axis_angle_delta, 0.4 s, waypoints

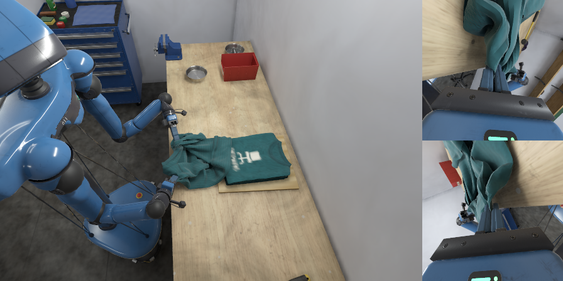R 407 -97 956, 32 81 -50, -29 -42 -86, 5. L 426 143 956, 19 -85 -50, 22 -46 86, 7. Base. Camera 485 -624 1991, 10 58 -81, 99 -13 3

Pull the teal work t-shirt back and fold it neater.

right position: -0.4 -0.1 -1.1; rotation: -0.86 -0.38 0.33 1.4; gripper: 0.4
left position: -0.4 0.2 -1.1; rotation: 0.89 -0.38 -0.26 1.8; gripper: 0.7
base: 0.0 0.0 0.0
